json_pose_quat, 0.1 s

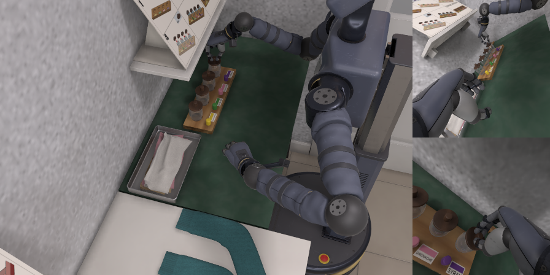R 558 -219 121, 7 1 -100, 99 9 7, 7, tips 15 34 124, 24 55 125, 6 58 125, -10 43 56, -22 42 51. L 299 269 157, 21 -27 -94, -57 74 -35, 40, tips 15 -19 124, 21 -74 125, 4 -74 126, -13 -75 122, -28 -77 110. Base. Camera 67 1087 1372, 24 -57 -79, -94 -33 -5
{"right": {"position": [0.558, -0.219, 0.121], "rotation": [0.025, 0.674, 0.738, 0.027], "gripper": 0.007, "thumb": [0.015, 0.034, 0.124], "index": [0.024, 0.055, 0.125], "middle": [0.006, 0.058, 0.125], "ring": [-0.010, 0.043, 0.056], "little": [-0.022, 0.042, 0.051]}, "left": {"position": [0.299, 0.269, 0.157], "rotation": [0.057, -0.317, 0.932, -0.166], "gripper": 0.040, "thumb": [0.015, -0.019, 0.124], "index": [0.021, -0.074, 0.125], "middle": [0.004, -0.074, 0.126], "ring": [-0.013, -0.075, 0.122], "little": [-0.028, -0.077, 0.110]}, "base": [0.000, 0.000, 0.000]}

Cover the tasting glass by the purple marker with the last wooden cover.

{"right": {"position": [0.558, -0.219, 0.118], "rotation": [0.026, 0.674, 0.738, 0.028], "gripper": 0.000, "thumb": [0.016, 0.048, 0.119], "index": [0.022, 0.049, 0.123], "middle": [0.006, 0.049, 0.121], "ring": [-0.010, 0.044, 0.055], "little": [-0.021, 0.042, 0.051]}, "left": {"thumb": [0.015, -0.020, 0.124], "middle": [0.004, -0.074, 0.125], "little": [-0.027, -0.076, 0.109]}}
